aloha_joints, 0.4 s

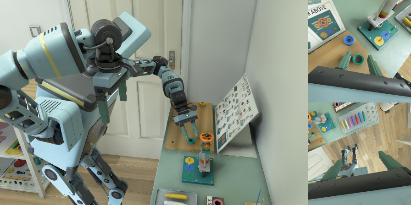R joints 22 141 38 100 149 -103 37, 328 -281 509, 0 0 -100, 0 -100 0, 110. L joints 89 64 -86 122 -122 43 21, 487 202 66, 45 -45 -77, -70 -71 0, 49. Torso joints 438. Base. Camera 633 -846 904, -27 81 -52, 95 30 -2
[1.554, 1.120, -1.501, 2.127, -2.123, 0.743, 0.364, 0.44, 0.380, 2.467, 0.664, 1.752, 2.597, -1.793, 0.643, 1.00, 0.438, 0.000, 0.000, 0.000]

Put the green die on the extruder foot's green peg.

[1.512, 1.109, -1.509, 2.101, -2.165, 0.711, 0.368, 0.44, 0.380, 2.467, 0.664, 1.752, 2.597, -1.793, 0.643, 1.00, 0.438, 0.000, 0.000, 0.000]
